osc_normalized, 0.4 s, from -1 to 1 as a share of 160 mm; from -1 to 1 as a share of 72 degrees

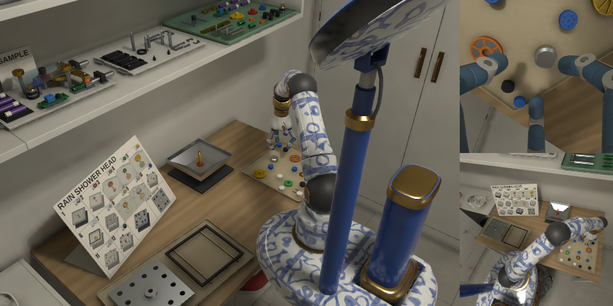R 473 -386 98, 0 1 -100, 95 32 1, 54, tips 0 -40 146, 29 16 146, -28 16 146. Base. Camera -332 851 1118, 53 -61 -59, -76 -65 -2

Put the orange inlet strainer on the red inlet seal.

[-0.255, -0.327, -0.151, 0.000, 0.000, 0.000, 0.18, 0.000, 0.004, -0.003, -0.001, -0.005, 0.005, -0.002, -0.004, 0.001, 0.000, 0.000, 0.000]
